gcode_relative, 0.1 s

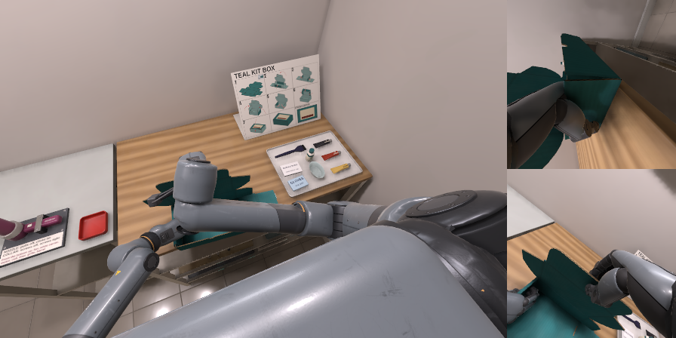R 446 20 1104, 8 2 -100, 100 -1 8, 0, tips 19 45 120, 25 60 124, 6 59 124, -14 58 122. L 445 139 875, 70 -3 -71, 5 100 1, 5, tips 15 -34 123, 24 -56 124, 6 -57 124, -13 -57 121. Base. Camera 108 -28 1613, 51 -20 -83, -36 -93 0

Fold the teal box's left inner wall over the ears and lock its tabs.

T1 M100 (ring) 0.0 -2.0 -1.3
T2 G91 G1 X0.0 Y0.0 Z0.0 A0.0 B0.0 C0.0 S0.0
